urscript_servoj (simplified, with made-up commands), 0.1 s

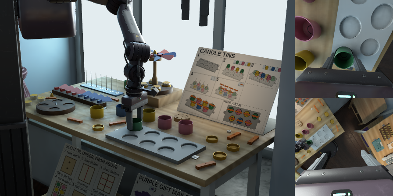R joints 0 138 -4 101 -74 46 106, 393 -473 494, 0 0 -100, 0 -100 0, 110. L joints 73 -3 -123 81 -56 -12 -57, 349 -43 33, 0 1 -100, -79 -62 -1, 55. Torso joints 895. Base. Camera -107 -1598 665, 30 90 -31, 95 -31 0
right: servoj([-0.0020, 2.4064, -0.0692, 1.7619, -1.2944, 0.8022, 1.8507])
right: rq_move(0)
left: servoj([1.2744, -0.0469, -2.1498, 1.4093, -0.9756, -0.2133, -0.9950])
left: rq_move(126)
set_torso([0.895])
set_base([0.000, 0.000, 0.0000])

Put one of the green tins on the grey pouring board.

left: servoj([1.2744, -0.0474, -2.1494, 1.4081, -0.9753, -0.2119, -0.9957])
left: rq_move(82)
set_base([0.000, 0.000, 0.0001])
